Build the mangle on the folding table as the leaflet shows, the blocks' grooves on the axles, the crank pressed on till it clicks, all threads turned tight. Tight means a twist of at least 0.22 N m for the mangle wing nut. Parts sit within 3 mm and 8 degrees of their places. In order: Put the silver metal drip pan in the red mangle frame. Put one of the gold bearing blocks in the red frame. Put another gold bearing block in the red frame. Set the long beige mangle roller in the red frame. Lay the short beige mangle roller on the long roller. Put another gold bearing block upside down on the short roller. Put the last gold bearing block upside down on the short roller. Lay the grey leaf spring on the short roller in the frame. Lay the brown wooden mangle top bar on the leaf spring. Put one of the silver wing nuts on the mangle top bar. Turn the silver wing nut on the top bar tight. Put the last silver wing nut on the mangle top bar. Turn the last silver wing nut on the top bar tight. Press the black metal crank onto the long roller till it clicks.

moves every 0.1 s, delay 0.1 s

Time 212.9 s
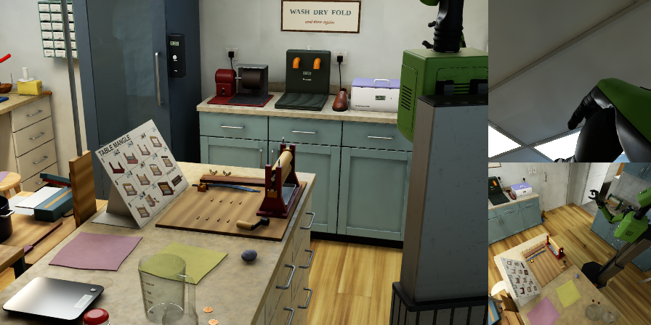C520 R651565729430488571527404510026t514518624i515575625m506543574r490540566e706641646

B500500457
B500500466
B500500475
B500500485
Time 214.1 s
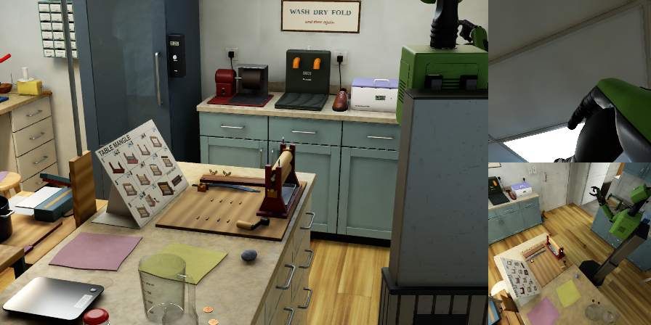C520 R667565743439488578528404507026t514518624i515575625m506543574r490540566e712641654

B562500500
B567500500
B570500500
B571500500
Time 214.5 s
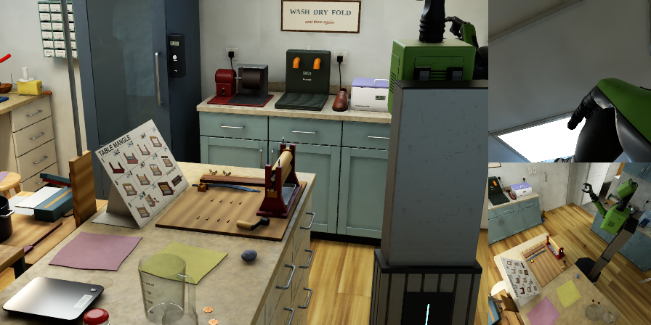C520 R667565771439488578528404507026t514518624i515575625m506543574r490540566e712641682

B570500500
B569500500
B566500500
B562500500
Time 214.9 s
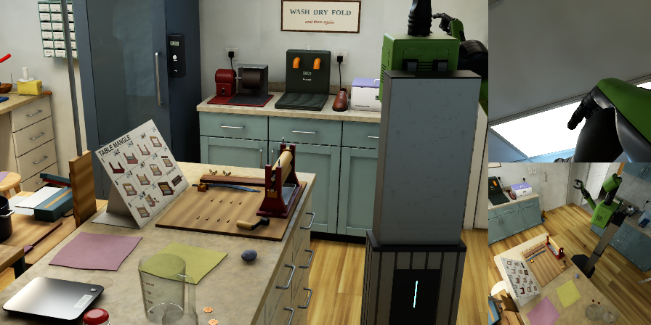C520 R668565801439488578528404507026t514518624i515575625m506543574r490540566e713641711

B556500500
B549500501
B540500501
B532500500
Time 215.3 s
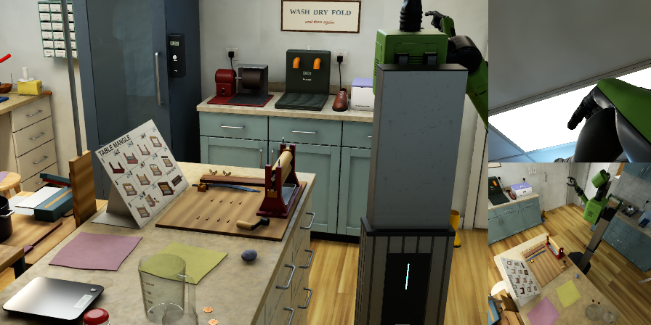C520 R668565823439488578528404507026t514518624i515575625m506543574r490540566e713641732

B523500500
B513500500
B504500501
B500500504
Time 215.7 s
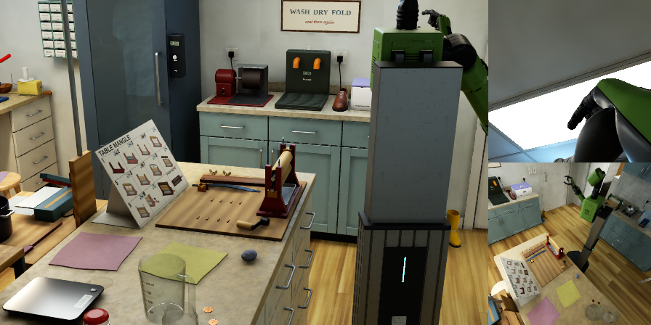C520 R668565829439488578528404507026t514518624i515575625m506543574r490540566e713641739

B499500510
B499500516
B500500523
R499501502 B500500528
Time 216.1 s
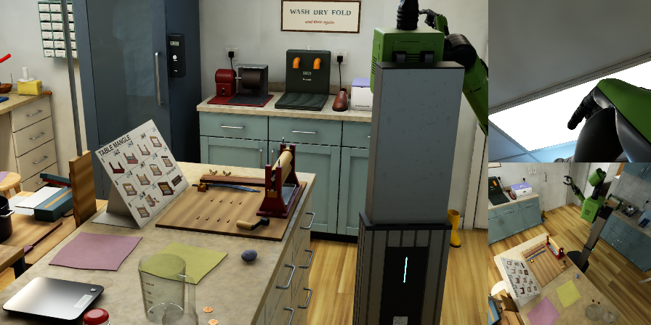C520 R662565830436488576527404508026t514518624i515575625m506543574r490540566e711641743

B500500533
B500500538
B500500544
R499500500 B500500549
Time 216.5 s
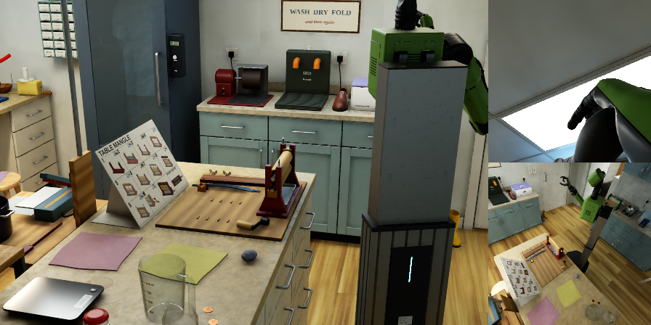C520 R647565833428488568526404511026t514518624i515575625m506543574r490540566e706641752

B500500554
B500500558
B500500562
B500500566
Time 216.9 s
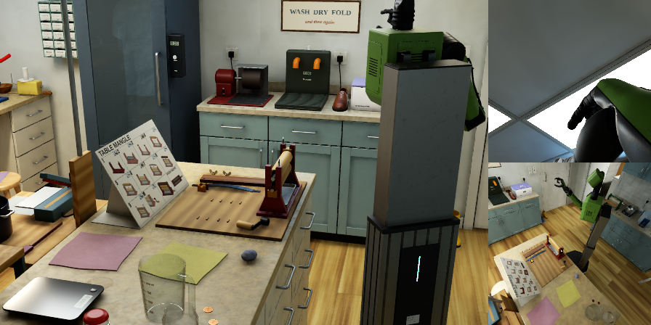C520 R624565836417488555524404515026t514518624i515575625m506543574r490540566e695641766

B500500571
B500500574
B500500577
B500500579
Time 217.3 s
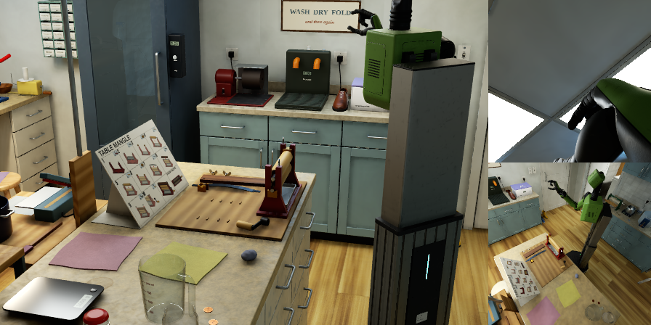C520 R594565834407488536520404520026t514518624i515575625m506543574r490540566e678641780

B500500582
B500500584
B500500586
B500500587
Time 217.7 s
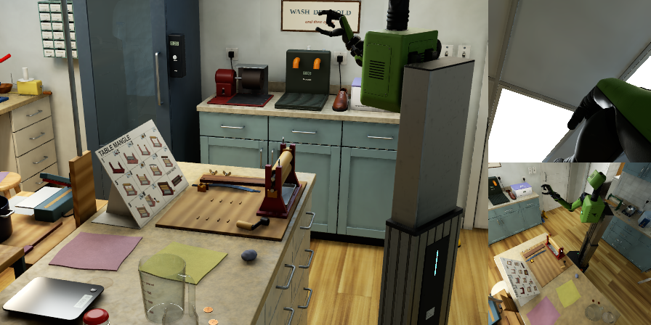C520 R561565823401488512515404524026t514518624i515575625m506543574r490540566e656641792

B500500588
B500500588
B500500589
B500500589
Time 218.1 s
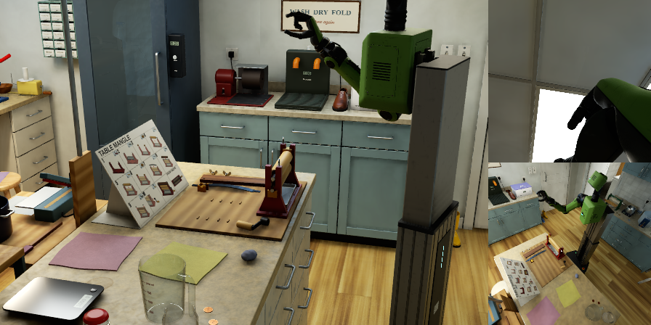C520 R531565804402488487508404527026t514518624i515575625m506543574r490540566e630641798

B500500589
B500500587
R500500499 B500500586
B500500584
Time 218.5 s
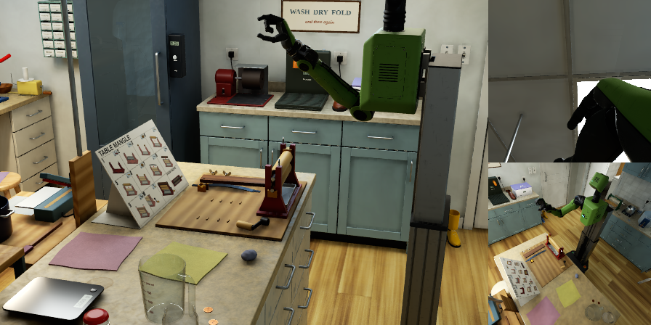C520 R506565777408488462501404529026t514518624i515575625m506543574r490540566e604641797

B500500582
B500500580
B500500576
B500500573
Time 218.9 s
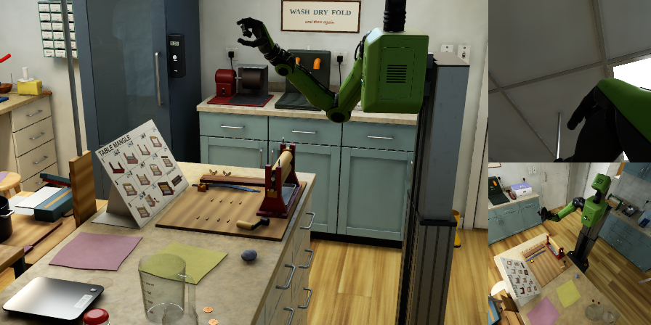C520 R490565748420488442494404528026t514518624i515575625m506543574r490540566e581642790

B500500570
B500500567
B500500562
B500500557
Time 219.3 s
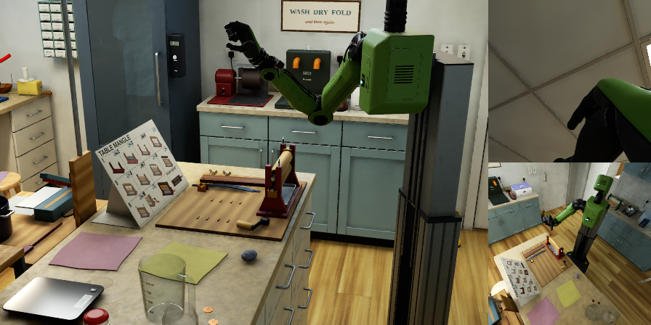C520 R483565721433488427489404526026t514518624i515575625m506543574r490540566e563642780

B500500553
B500500548
B500500543
B500500538
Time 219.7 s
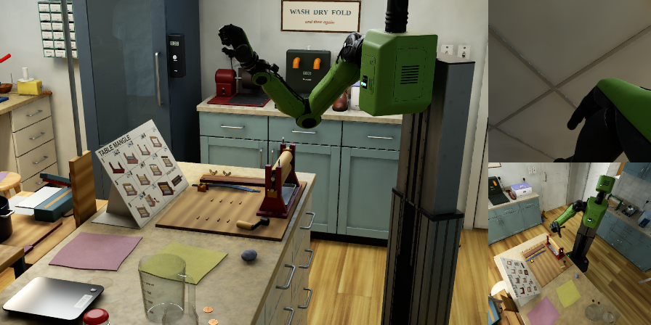C520 R481565701444488418485404524026t514518624i515575625m506543574r490540566e552642771

B500500533
B500500528
B500500522
R500499500 B500500516
